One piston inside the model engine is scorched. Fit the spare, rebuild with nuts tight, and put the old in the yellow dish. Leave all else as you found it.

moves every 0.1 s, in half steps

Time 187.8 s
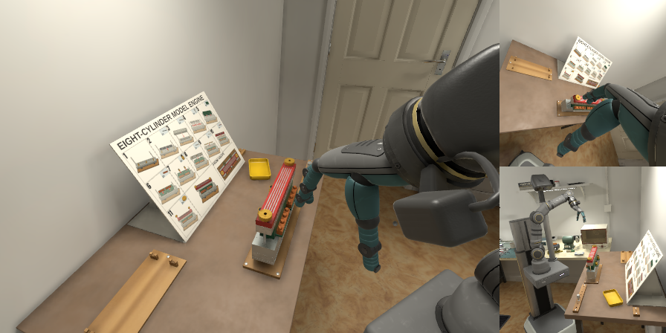C533 R523550298500600500453500588081t513490603i518589604m503590605e604533307

R501498503
B502499505
B508495517
B517490534
B525486550
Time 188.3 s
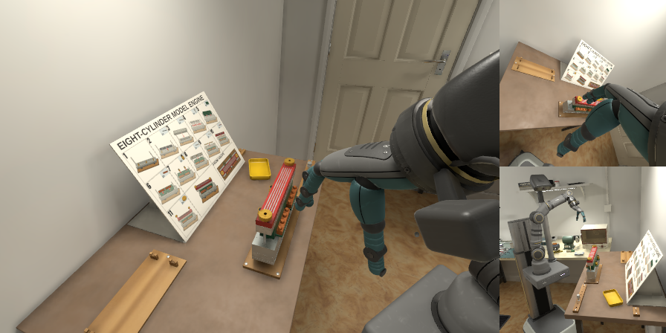C533 R524550297500600500447500585081t513490603i518589604m503590605e604533310

B531484562
R501500503 B534482569
B535481571
B533482567
B528485558
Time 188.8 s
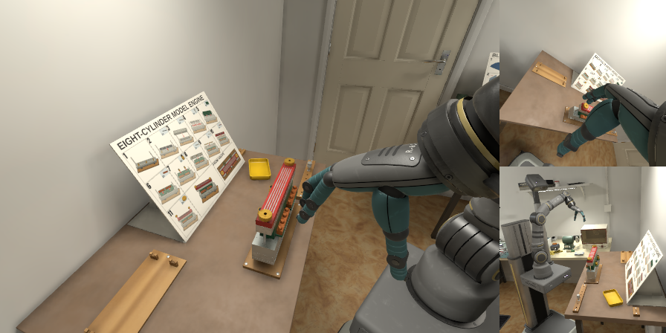C533 R526550294500600500429500570081t513490603i518589604m503590605e600533325

B522488545
B514492529
hold
hold
hold
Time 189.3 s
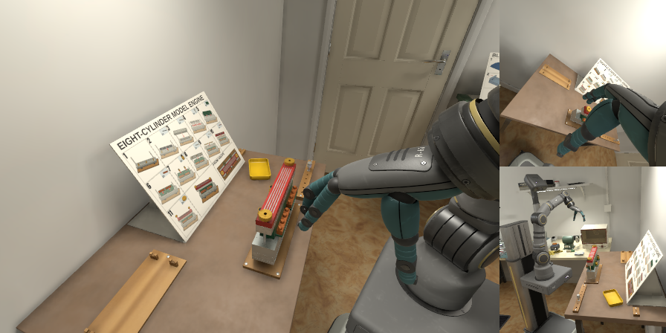C533 R526550292500600500424500565081t513490603i518589604m503590605e598533330

hold
hold
R501494503
R501482503e500482500
R501464503e500464500
R500444504e498448499
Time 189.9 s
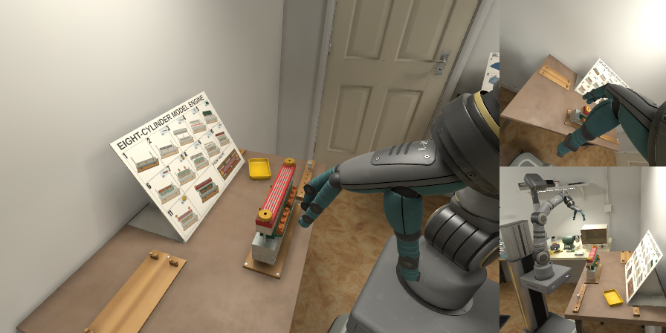C533 R526548292500600500424500565081t513490603i518589604m503590605e598531330

R501432503e497442498
R501430503e495442497
R499436502e497442498
R498438503e498442499
R498440503e500440500
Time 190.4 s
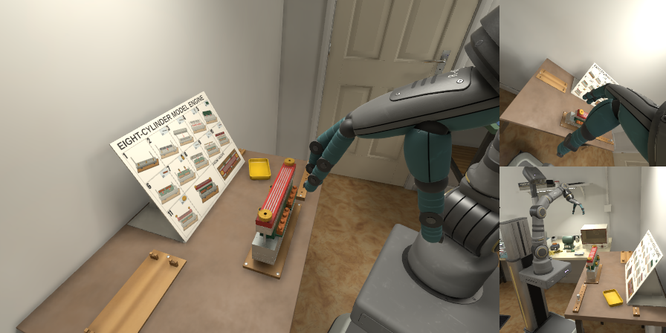C533 R526535292500600500424500565081t513490603i518589604m503590605e597520330

R501438503e500440500
R501440503e502440501
R501448503e505440503
R500464504e507450504
hold
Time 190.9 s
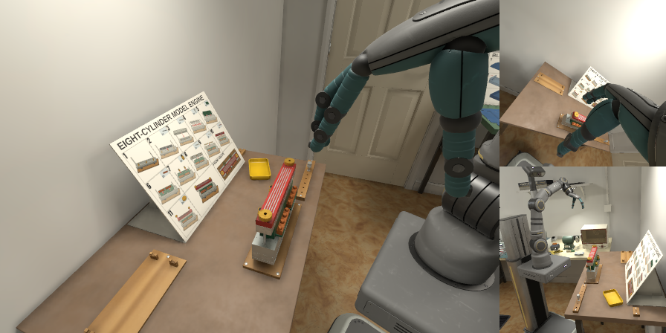C533 R526526292500600500424500565081t513490603i518589604m503590605e598509330

hold
R501496503
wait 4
Ri501500500m501500500
Ri502500500
Rm502500500
hold
hold
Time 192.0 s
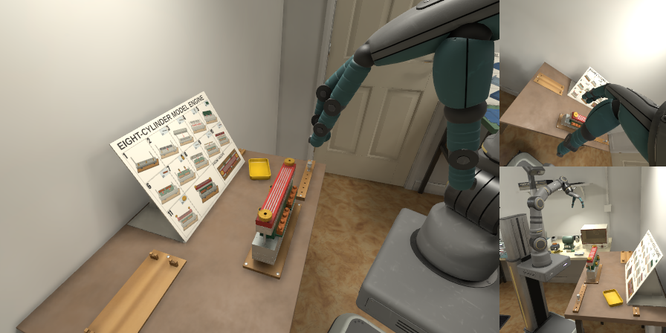C533 R526524292500600500424500565081t513490603i520589604m506590605e598507330

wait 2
R499508521500510500500t500501500i500499500m500499500
R500520539500522500500t500502501i500497501m500497500
R499536569500538500500t500505501i500496501m500496500
R499548592500552500500i500496501m500498500
R499560611500564500500t500504501i500498500
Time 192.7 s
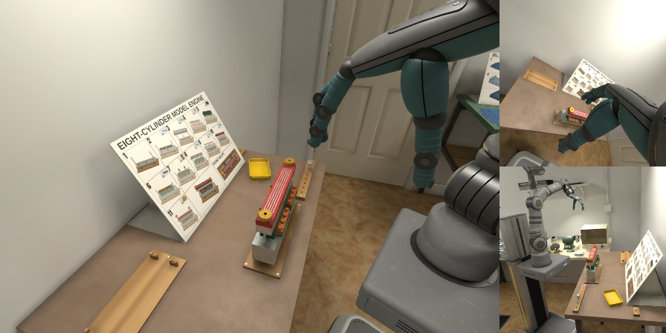C533 R526529300500600500435500576079t513494604i520585605m505586605e601507332

R500566623500570500500t500508501i500497500m500497500
R502568627500572500500t500503500i500497500m500495500
R501568628500574500500t500503500i500495500m500495500
R501568628500574500500t500501499m500495500
R500570630500574500500t500503500i500499500m500498500
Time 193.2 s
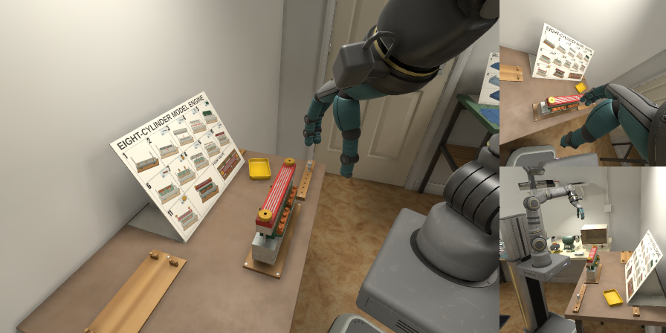C533 R527540321500600500472500596068t513499605i520579605m505581605e604506335

R501570628500574500500t500509500i500497500m500496500
R501570628500574500500t500504500i500496500m500495500
R501570628500574500500t500499500i500499500m500499500
R501570628501574498500t500504500i500498500m500497500
R501570628501574498500t500501500
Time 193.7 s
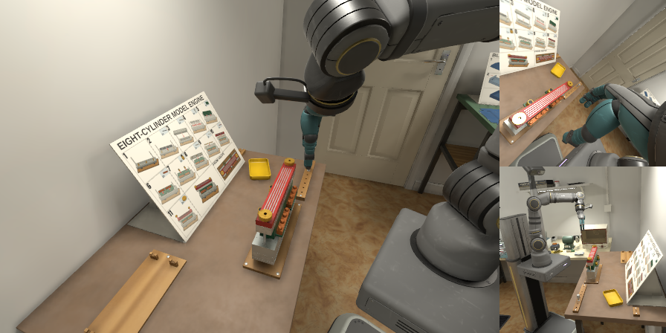C533 R527555347500600500526501597059t513504605i520576605m505576605e600506336

R501570628501574498500t500502500i500499500m500498500
R501570628502574501500t500507500i500496500m500496500
R501570628502574501500t500502500m500495500
R502570627502574501500i501500500m500499500
R500568626500572500500t500505500i500497500m500497500
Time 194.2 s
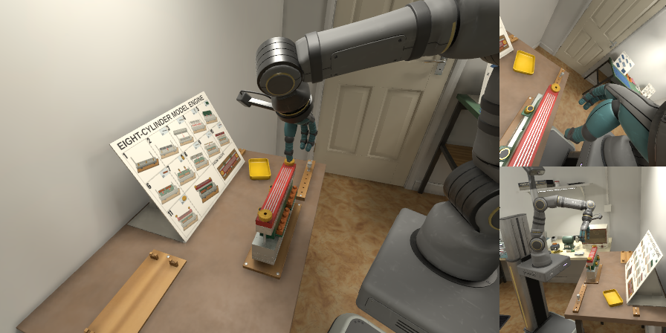C533 R527568369500600500565500576049t513510605i519572605m505571605e587509339

R501568624500570500500t500501500i500498500
R501564617500566500500t500502500i500499500m500498500
R501554600502556501500t500507499i500496500m500495499
R501542577502544501500t500500499i500499500m500499500
R501526549502528501500t500497500i500499500
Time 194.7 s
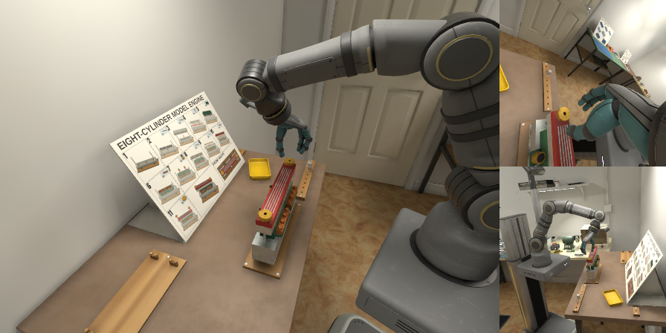C533 R527581392500600500593500538040t513515604i520568606m505567605e573516348

hold
hold
hold
hold
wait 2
R502512501500532500500t500501500m500499500
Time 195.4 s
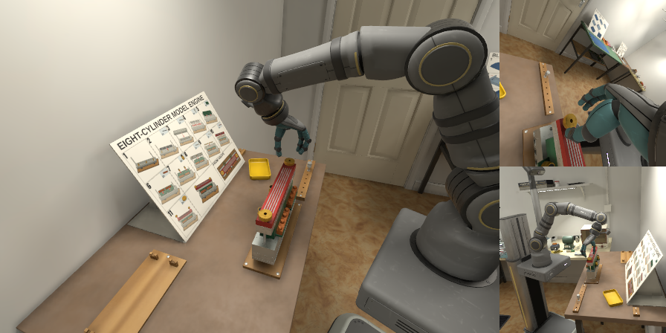C533 R527582395500600500595500532045t513510605i520568605m505568605e571518349

R500524500500564500500t500506500i500497500m500497500
R500536500500590500500t500502500i500498500m500498500
R500536500500592500500t500506500i500493500m500493500
R500528500500570500500t500510500i500488500m500489500
Rt500509500i500491500m500491500
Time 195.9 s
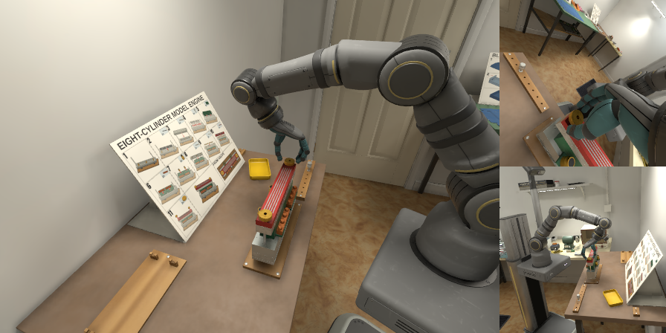C533 R527588395500600501599500485031t513517605i520561606m505561605e565524354

Rt500506499i500497499m500498499
Rt500508497i500498498m500497498
Rt501514495i499495498m500493497
R502500501500492500500i499494499
R502500501499452502500t501511497i499494499
